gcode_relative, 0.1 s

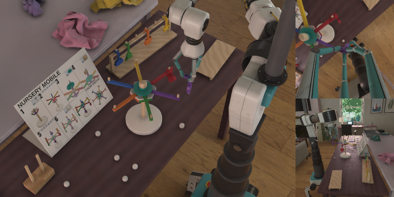R 287 -106 312, 2 -1 -100, -98 -18 -2, 15, tips 0 -22 199, 8 4 199, -10 4 199. Base. Camera -123 904 1574, 31 -52 -79, -86 -50 -1

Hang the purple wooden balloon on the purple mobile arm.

G91 G1 X4.0 Y11.2 Z-9.4 A0.0 B0.1 C0.2 S0.1
